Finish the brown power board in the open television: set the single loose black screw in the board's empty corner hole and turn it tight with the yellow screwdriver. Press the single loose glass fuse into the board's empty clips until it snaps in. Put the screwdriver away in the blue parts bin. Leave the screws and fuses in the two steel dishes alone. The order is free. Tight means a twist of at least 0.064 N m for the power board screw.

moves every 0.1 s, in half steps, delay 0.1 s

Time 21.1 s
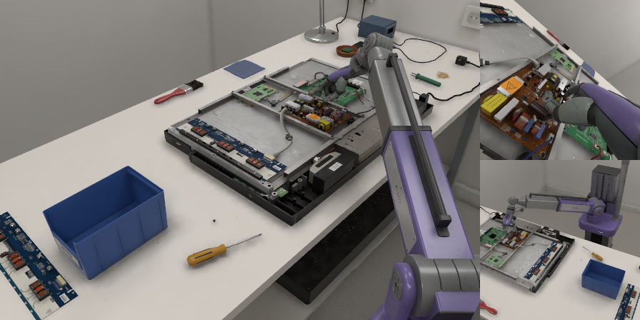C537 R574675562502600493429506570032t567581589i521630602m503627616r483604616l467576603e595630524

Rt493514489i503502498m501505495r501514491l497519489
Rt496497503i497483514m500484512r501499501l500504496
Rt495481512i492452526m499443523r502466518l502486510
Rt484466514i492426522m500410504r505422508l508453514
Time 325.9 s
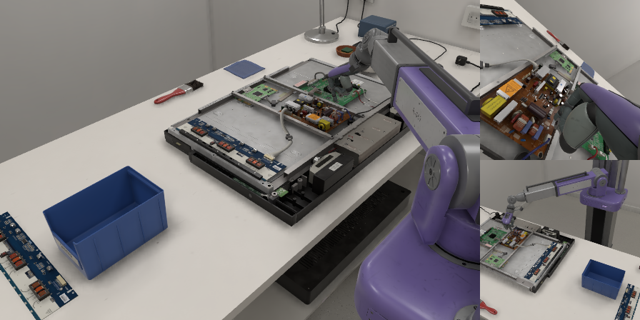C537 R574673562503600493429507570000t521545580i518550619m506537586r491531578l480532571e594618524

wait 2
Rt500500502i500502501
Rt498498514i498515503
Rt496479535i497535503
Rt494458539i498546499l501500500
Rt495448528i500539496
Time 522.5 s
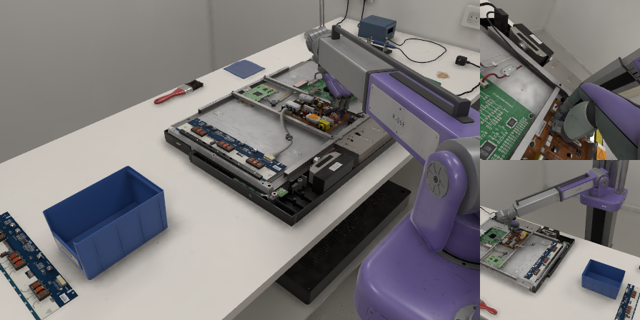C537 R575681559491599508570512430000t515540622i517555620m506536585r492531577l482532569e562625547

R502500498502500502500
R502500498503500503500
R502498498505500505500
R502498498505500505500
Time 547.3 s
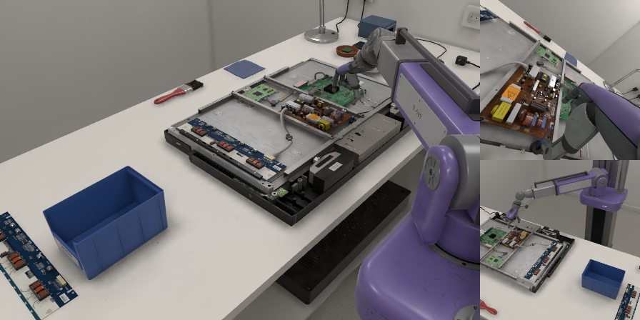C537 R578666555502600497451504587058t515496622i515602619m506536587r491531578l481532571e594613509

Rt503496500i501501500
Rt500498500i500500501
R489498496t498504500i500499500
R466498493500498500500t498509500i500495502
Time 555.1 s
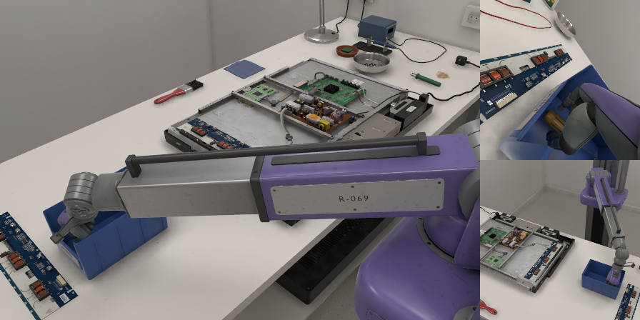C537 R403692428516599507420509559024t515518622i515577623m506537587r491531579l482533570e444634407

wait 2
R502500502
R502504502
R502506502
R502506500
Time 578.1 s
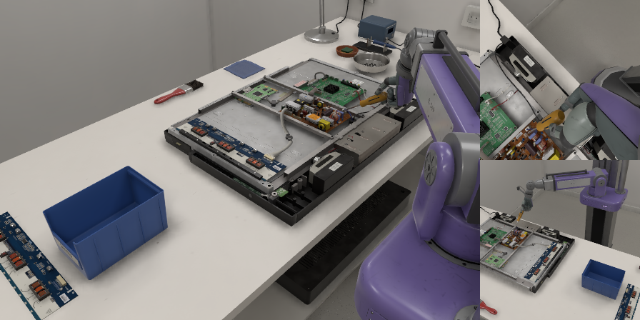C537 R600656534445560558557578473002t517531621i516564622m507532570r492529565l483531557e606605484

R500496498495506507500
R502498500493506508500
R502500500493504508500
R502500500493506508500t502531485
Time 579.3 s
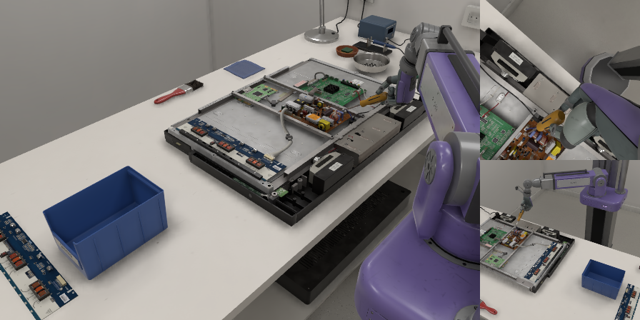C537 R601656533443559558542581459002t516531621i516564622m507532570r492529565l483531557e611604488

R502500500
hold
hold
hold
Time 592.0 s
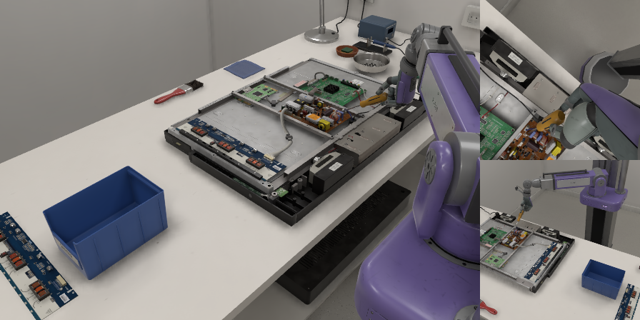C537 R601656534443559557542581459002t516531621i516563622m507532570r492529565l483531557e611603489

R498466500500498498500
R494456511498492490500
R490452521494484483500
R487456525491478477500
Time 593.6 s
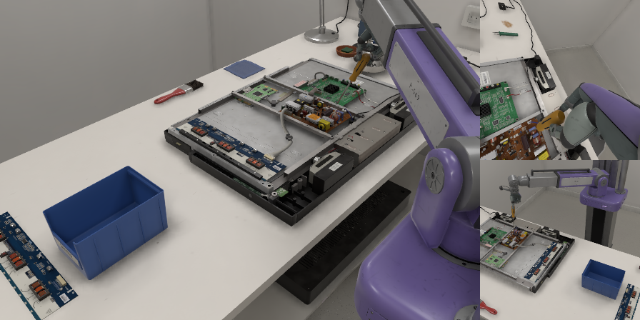C537 R587633550469594516593534484002t516531621i516563622m507532570r492529565l483531557e576580519

R463492518493478477500
R461494517491478477500
R461496517491480477500
R460498515493480477500
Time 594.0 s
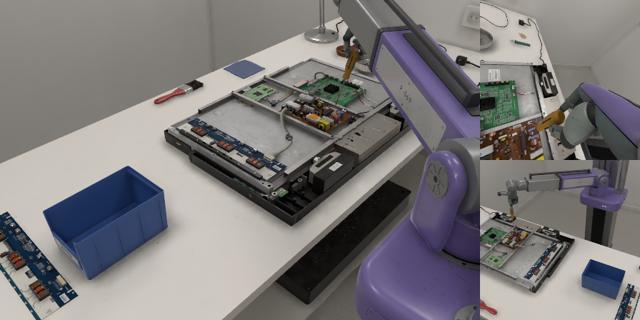C537 R578631554486599505599514499002t516531621i516563622m507532570r492529565l483531557e562581524

R461500510493480477500
R477508505495486487500
R492516502
R502516498
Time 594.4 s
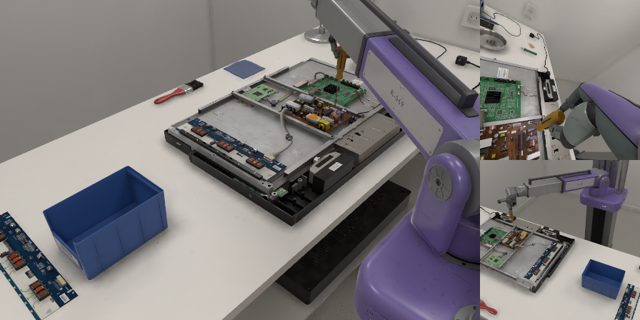C537 R573633556496600500600504509002t516531621i516563622m507532570r492529565l483531557e554585525

R502508498
R502502498
hold
hold
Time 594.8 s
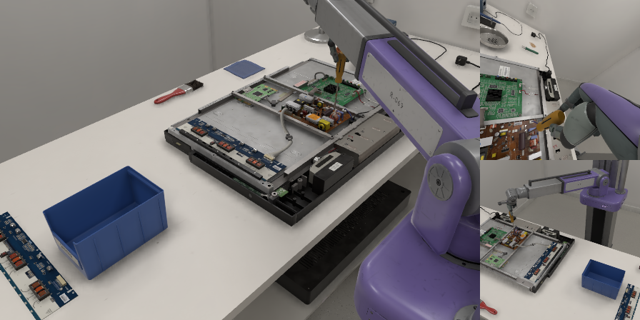C537 R573635556496600500599504509002t516531621i516563622m507532570r492529565l483531557e554586525

hold
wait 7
R504492499502486498500
R505490503502472498500
R505490505500464500500
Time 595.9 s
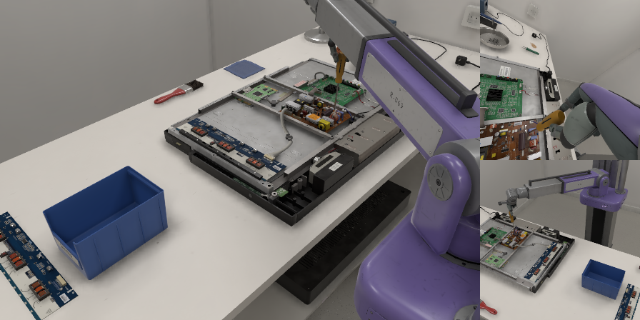C537 R573634556497600500599503516002t516531621i516563622m507532570r492529565l483531557e555586523

R506492509500464500500
R506494511502464500500
R504498511502464500500
R504500509500464500500
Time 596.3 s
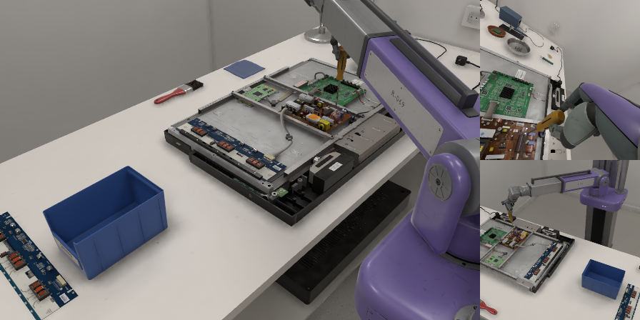C537 R574633559497600499589503545002t516531621i516563622m507532570r492529565l483531557e558585519

R502502510500466500500
R502504510502464500500
R502506508502466500500
R501510504502480500500
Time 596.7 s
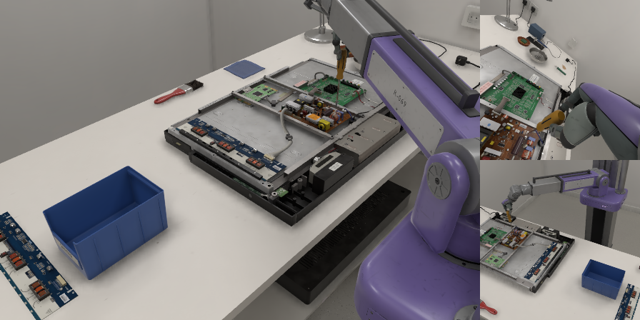C537 R575635561498600499575502566002t516531621i516563622m507532570r492529565l483531557e563587516

R502512500
R502510498
R502506498500500502500
R500502500
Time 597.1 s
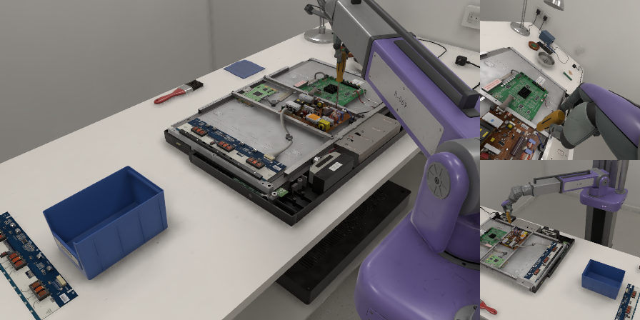C537 R575637561498600499573502568002t516531621i516563622m507532570r492529565l483531557e563589515

R500500500500500500500
hold
hold
hold
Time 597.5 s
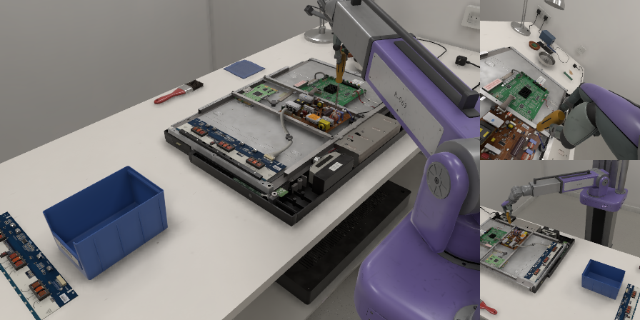C537 R575637561498600499573502568002t516531621i516563622m507532570r492529565l483531557e563589515

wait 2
R499500496
R497502497
R497504497
R500504498
R500504498
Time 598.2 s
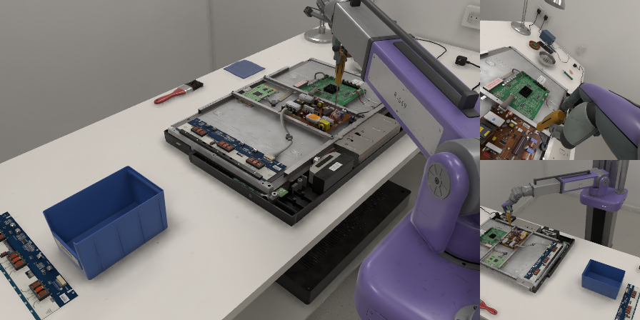C537 R574639561498600499573502568002t516531621i516563622m507532570r492529565l483531557e563590515

R500504498
hold
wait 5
R502498498
R503498497
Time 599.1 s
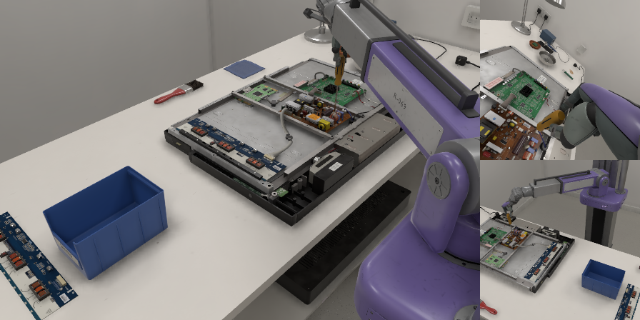C537 R574639561498600499573502568002t516531621i516563622m507532570r492529565l483531557e563591515

hold
R503498497
R503498497
R503498497
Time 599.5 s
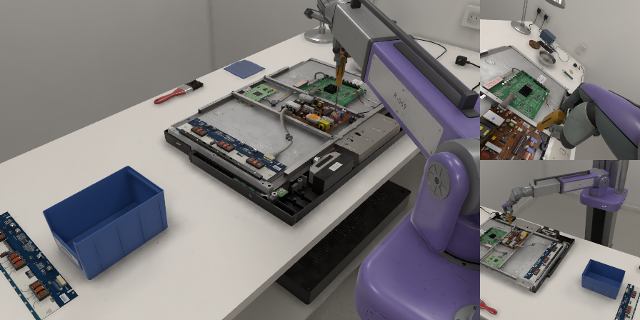C537 R575639561498600499573502568002t516531621i516563622m507532570r492529565l483531557e563591515

hold
hold
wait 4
R502498498
hold
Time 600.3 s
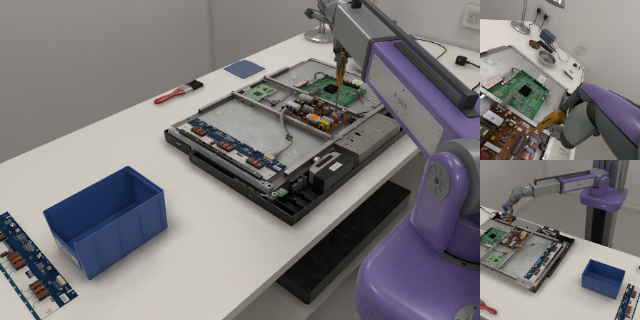C537 R575639560498600499573502568002t516531621i516563622m507532570r492529565l483531557e563591515

hold
hold
hold
hold
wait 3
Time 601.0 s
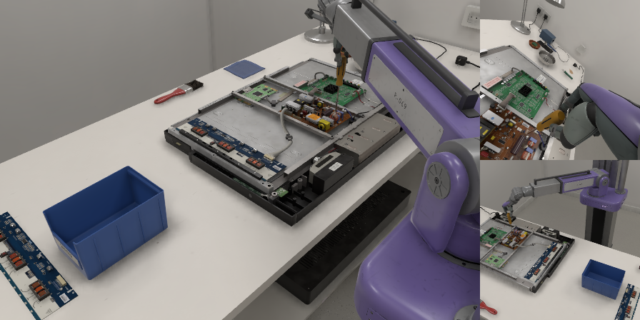C537 R575639560498600499573502568002t516531621i516563622m507532570r492529565l483531557e564591515

R500496500
R498490498
R497486497
R498486492
R498486490
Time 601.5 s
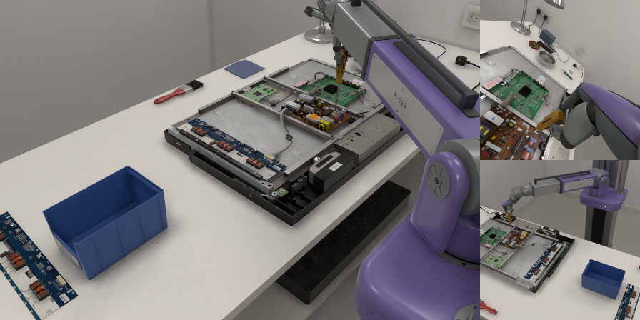C537 R575637560498600499573502568002t516531621i516563622m507532570r492529565l483531557e563589514

R498490488
R498496488
R498500490
hold
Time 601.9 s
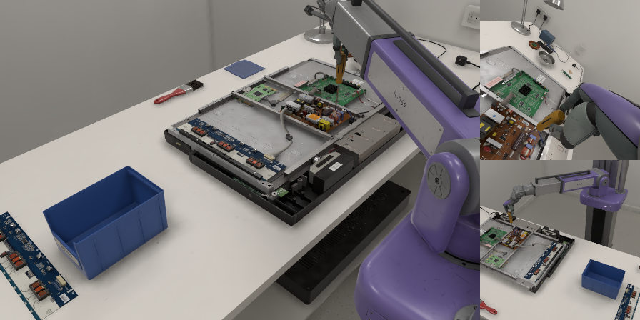C537 R574637558498600499573502568002t516531621i516563622m507532570r492529565l483531557e563589512

R500500498
hold
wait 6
R502500498
R502502500
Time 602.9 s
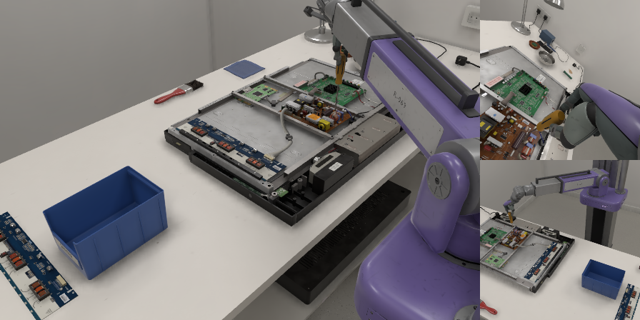C537 R574637558498600499573502568002t516531621i516563622m507532570r492529565l483531557e563589512

hold
hold
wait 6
R500500498
hold
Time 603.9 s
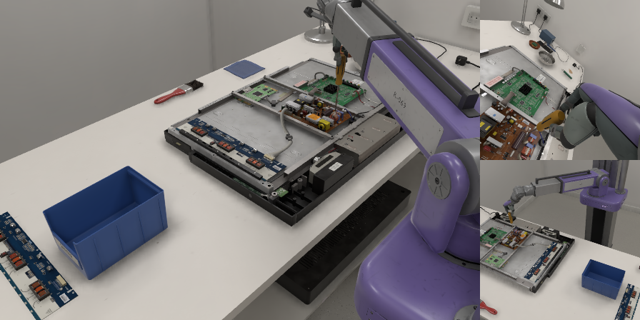C537 R574638558498600499573502568002t516531621i516563622m507532570r492529565l483531557e563589512

R502500498
R502500498
hold
R500500498
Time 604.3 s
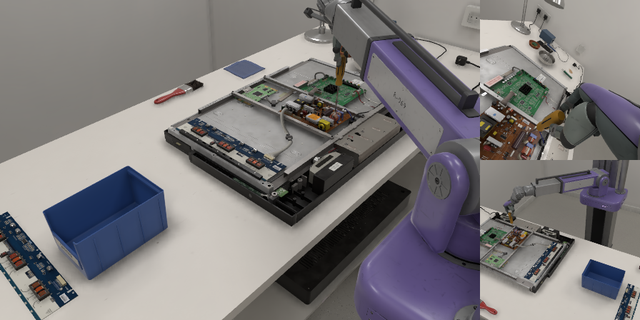C537 R574638558498600499573502568002t516531621i516563622m507532570r492529565l483531557e563590512

hold
R502500498
R502500498
R500502500
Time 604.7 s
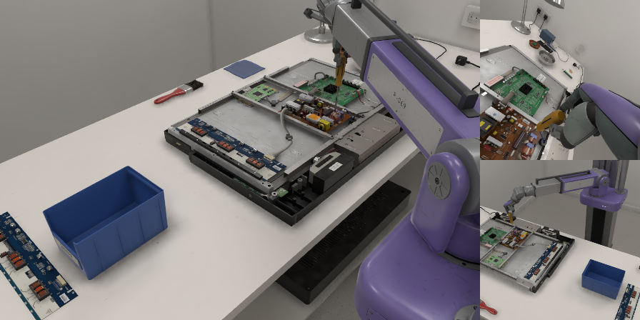C537 R574638558498600499573502568002t516531621i516563622m507532570r492529565l483531557e563590512

R500498500
hold
hold
hold
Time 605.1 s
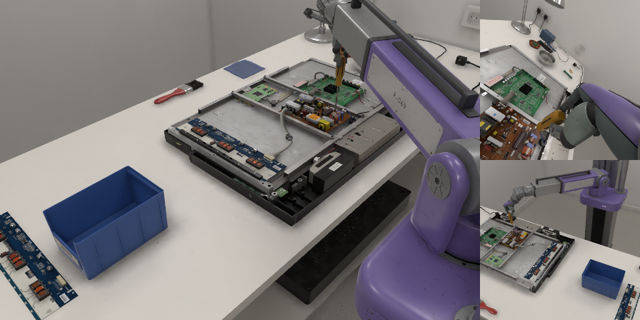C537 R574638558498600499573502568002t516531621i516563622m507532570r492529565l483531557e563590512

hold
hold
hold
hold
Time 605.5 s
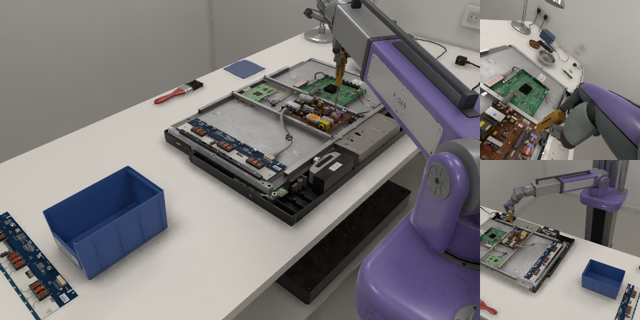C537 R574638558498600499573502568002t516531621i516563622m507532570r492529565l483531557e563590512

hold
hold
hold
hold
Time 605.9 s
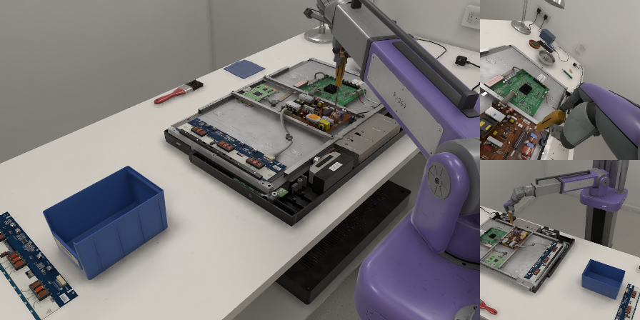C537 R574638558498600499573502568002t516531621i516563622m507532570r492529565l483531557e563590512

R502498500
hold
R502500500
R502500500
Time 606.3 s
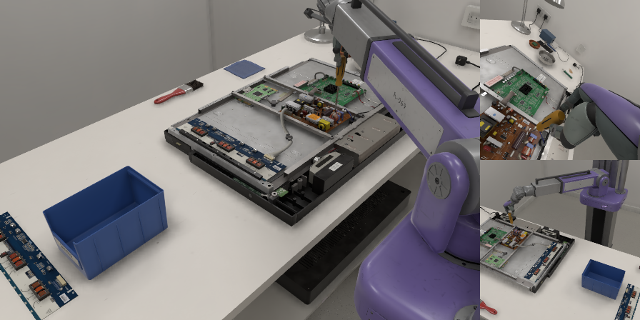C537 R574638558498600499573502568002t516531621i516563622m507532570r492529565l483531557e563590512

R502498502
hold
R502500500
R502500500
R502498500
hold
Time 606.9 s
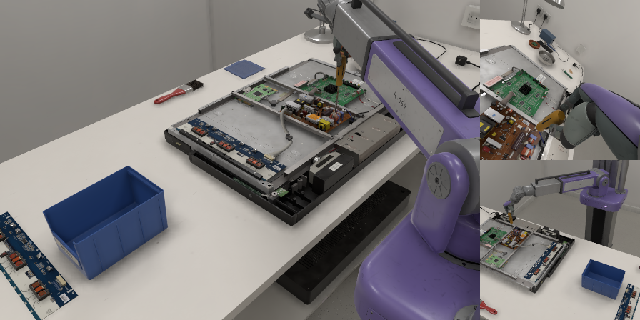C537 R574638559498600499573502568002t516531621i516563622m507532570r492529565l483531557e563590513

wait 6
R502500498
hold
R502498498
hold
hold
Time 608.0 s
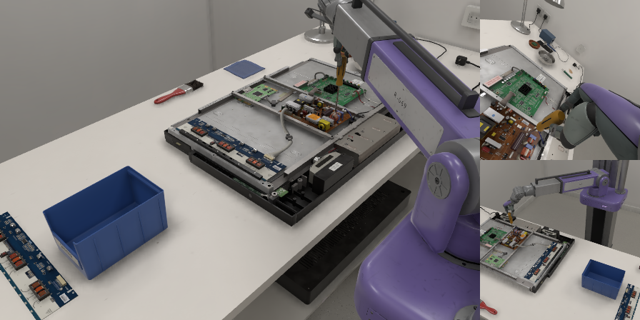C537 R575638558498600499573502568002t516531621i516563622m507532570r492529565l483531557e563590513

R500500498
hold
hold
hold
hold
hold
hold
R502498498
hold
R502498498
R502498498
hold
R502498498
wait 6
R500498498500504500500
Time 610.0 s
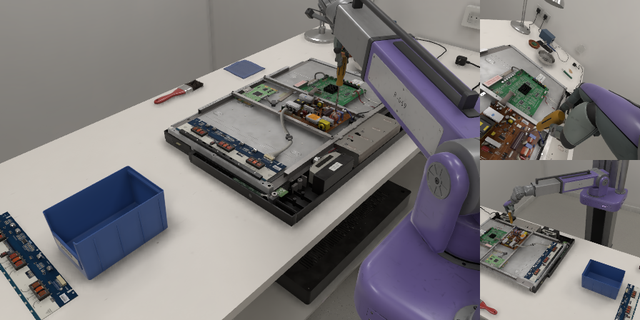C537 R575638558498600499573502568002t516531621i516563622m507532570r492529565l483531557e563590512

R500498498500510500500
R500498498500512500500
R500498498500512500500
R502498498500512500500
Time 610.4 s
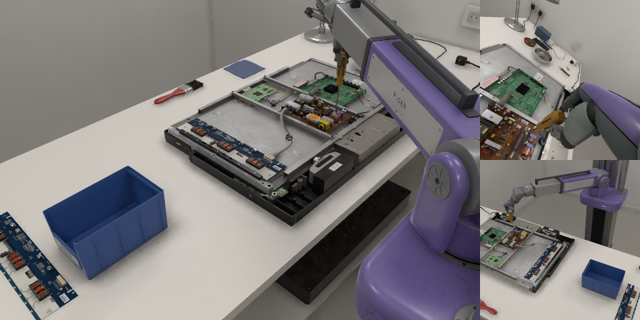C537 R575638558498600499578502562002t516531621i516563622m507532570r492529565l483531557e562590513

R502498500500510500500
R500498500500506500500
R500498498
hold
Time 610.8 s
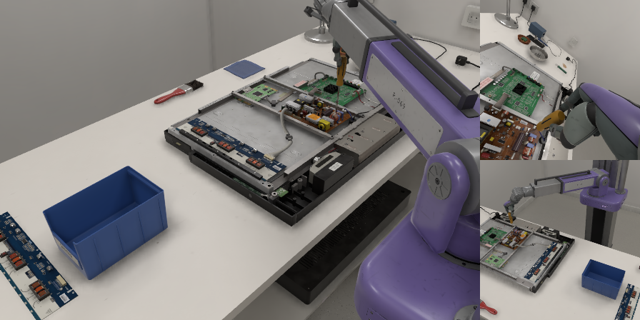C537 R575638558498600499581502558002t516531621i516563622m507532570r492529565l483531557e561590514

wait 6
R502500500
R502500502
hold
R502500502
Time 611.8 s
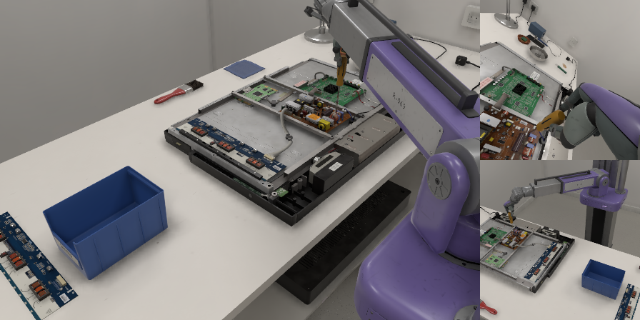C537 R575638558498600499581502558002t516531621i516563622m507532570r492529565l483531557e561590515

hold
hold
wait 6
R500498500
R500498502
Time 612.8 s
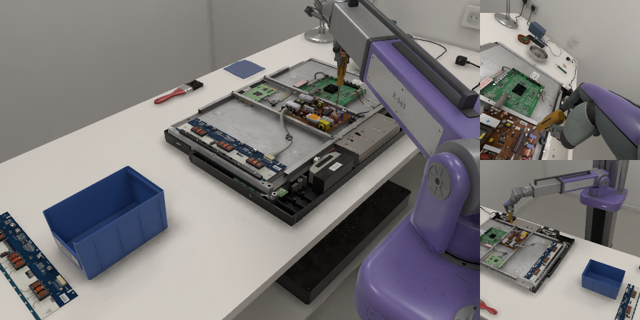C537 R575638558497600499581503558002t516531621i516563622m507532570r492529565l483531557e561590515

hold
hold
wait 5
R502496498
R502494498
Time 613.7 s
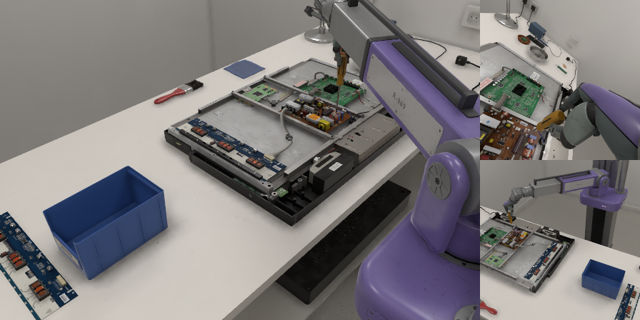C537 R575638559498600499581502558002t516531621i516563622m507532570r492529565l483531557e561590515

R497494497
R494496493
hold
hold
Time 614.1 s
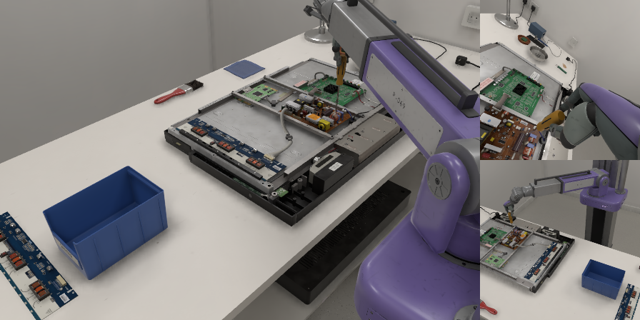C537 R574638558498600499581502558002t516531621i516563622m507532570r492529565l483531557e561589514

hold
hold
R500498498
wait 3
R498498498
hold
R498496498
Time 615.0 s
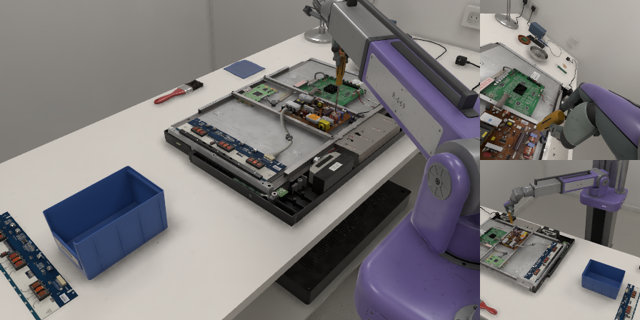C537 R574638558498600499581502558002t516531621i516563622m507532570r492529565l483531557e560589514

hold
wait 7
R502500500
hold
R502500498
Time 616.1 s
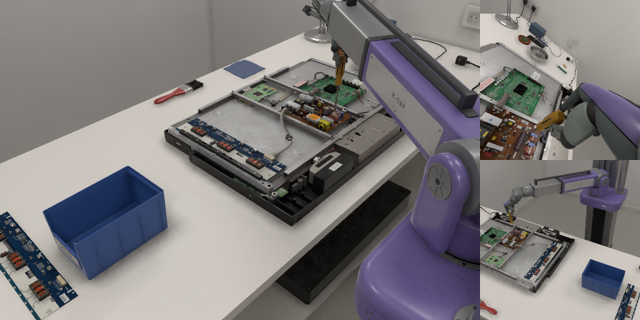C537 R574638558498600499581502558002t516531621i516563622m507532570r492529565l483531557e560589515

R502500498
hold
R500500500
hold
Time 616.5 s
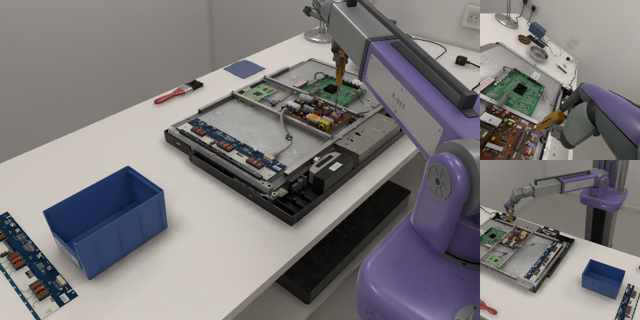C537 R574638558498600499581502558002t516531621i516563622m507532570r492529565l483531557e560590515

R502500498
R502498498
hold
hold
